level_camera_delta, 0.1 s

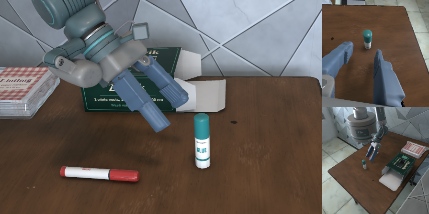R -26 350 583, 56 77 -29, -52 6 -85, 56. Camera 443, -4 48 87, 100 8 0

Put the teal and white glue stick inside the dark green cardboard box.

R508508497494484499500
